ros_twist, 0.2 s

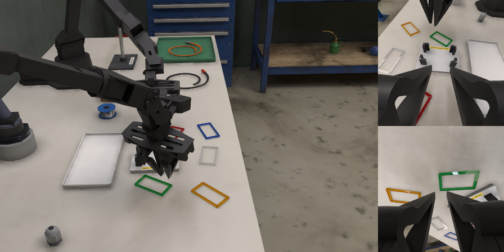R 390 -191 52, 15 17 -97, -82 57 -2, 18. L 357 -15 76, -1 -74 -67, -100 -1 2, 29. Camera 408 -813 534, 5 86 -51, 100 -7 -2

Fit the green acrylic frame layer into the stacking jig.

right_twist: {linear: {x: 0.002, y: 0.002, z: -0.004}, angular: {x: -0.01, y: 0.00, z: 0.02}}
right_gripper: {position: 0.019}
left_twist: {linear: {x: -0.003, y: -0.002, z: -0.001}, angular: {x: 0.00, y: 0.00, z: -0.01}}
left_gripper: {position: 0.029}
